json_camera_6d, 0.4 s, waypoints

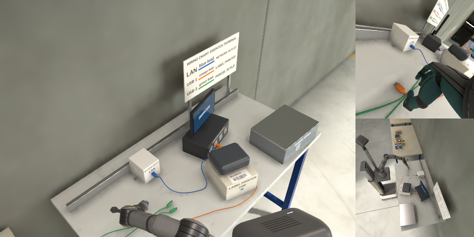R -160 408 1325, -17 66 74, 54 -56 63, 20, tips 13 17 90, 14 62 91, 5 36 62. Base. Camera 1219, -4 -77 -64
{"arm": {"position": [-0.160, 0.408, 1.325], "rotation": [-0.823, -0.506, 0.259, 0.542, -0.561, 0.626], "gripper": 0.020, "thumb": [0.013, 0.017, 0.090], "index": [0.014, 0.062, 0.091], "middle": [0.005, 0.036, 0.062]}, "base": [0.000, 0.000, 0.000]}

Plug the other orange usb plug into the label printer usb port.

{"arm": {"position": [-0.165, 0.438, 1.345], "rotation": [-0.708, -0.646, 0.284, 0.674, -0.498, 0.546], "gripper": 0.020, "thumb": [0.013, 0.017, 0.090], "index": [0.013, 0.063, 0.091], "middle": [0.005, 0.037, 0.062]}, "base": [0.000, 0.000, 0.000]}
